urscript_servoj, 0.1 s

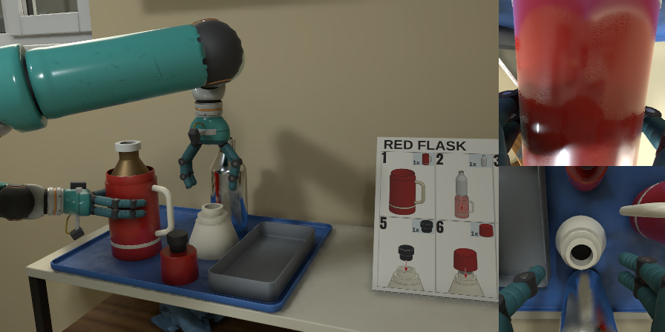R joints 93 73 -83 88 101 -81 -61, 517 -324 164, 0 2 -100, -8 100 2, 81, tips 0 -50 146, 12 48 146, -12 48 147. L joints 60 24 -78 108 -29 -52 -6, 452 -162 125, 72 -68 -14, 69 73 1, 104, tips 0 61 146, 12 -61 147, -12 -60 147. Torso joints 474. Base. Camera -356 -782 431, 90 38 -23, 38 -92 -3
servoj([1.6278, 1.2704, -1.4466, 1.5321, 1.7593, -1.4133, -1.0574]) # right
rq_move(91) # right
set_thumb([0.000, -0.050, 0.146]) # right
set_index([0.012, 0.048, 0.146]) # right
set_middle([-0.012, 0.048, 0.147]) # right
servoj([1.0493, 0.4187, -1.3674, 1.8867, -0.5111, -0.8993, -0.1022]) # left
rq_move(45) # left
set_thumb([0.000, 0.061, 0.146]) # left
set_index([0.012, -0.061, 0.147]) # left
set_middle([-0.012, -0.060, 0.147]) # left
set_torso([0.474])
set_base([0.000, 0.000, 0.0000])

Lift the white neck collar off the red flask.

servoj([1.7328, 1.2862, -1.4423, 1.5122, 1.8157, -1.5160, -1.0345]) # right
servoj([1.0450, 0.4182, -1.3730, 1.8791, -0.5118, -0.8978, -0.1017]) # left
rq_move(76) # left
set_thumb([0.000, 0.017, 0.142]) # left
set_index([0.012, -0.025, 0.146]) # left
set_middle([-0.012, -0.024, 0.146]) # left
set_base([0.000, 0.000, 0.0001])
